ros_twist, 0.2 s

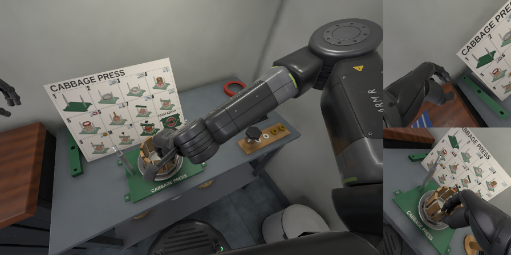R 337 27 124, 1 2 -100, 82 57 2, 5, tips 15 36 124, 24 56 126, 6 56 126, -10 43 55, -22 42 51. L 491 448 257, 0 0 -100, -100 -7 0, 29, tips 15 -25 124, 23 -69 125, 6 -69 125, -10 -40 66, -21 -39 60. Base. Head -9 49. Camera 89 -10 574, 61 -11 -78, -16 -99 1

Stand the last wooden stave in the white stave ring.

right_twist: {linear: {x: -0.001, y: 0.002, z: -0.017}, angular: {x: 0.00, y: 0.00, z: 0.00}}
right_gripper: {position: 0.007}
right_thumb: {thumb_x: -0.002, thumb_y: -0.016, thumb_z: 0.003}
right_index: {index_x: 0.000, index_y: 0.017, index_z: 0.001}
right_middle: {middle_x: -0.001, middle_y: 0.011, middle_z: 0.003}
right_ring: {ring_x: 0.000, ring_y: 0.000, ring_z: 0.000}
right_little: {little_x: 0.000, little_y: 0.000, little_z: 0.000}
left_twist: {linear: {x: 0.000, y: 0.000, z: 0.000}, angular: {x: 0.00, y: 0.00, z: 0.00}}
left_gripper: {position: 0.029}
left_thumb: {thumb_x: 0.000, thumb_y: 0.000, thumb_z: 0.000}
left_index: {index_x: 0.000, index_y: 0.000, index_z: 0.000}
left_middle: {middle_x: 0.000, middle_y: 0.000, middle_z: 0.000}
left_ring: {ring_x: 0.000, ring_y: 0.000, ring_z: 0.000}
left_little: {little_x: 0.000, little_y: 0.000, little_z: 0.000}
cmd_vel: {linear: {x: 0.000, y: 0.000}, angular: {z: 0.00}}
head: {pan: 0.00, tilt: 0.00}
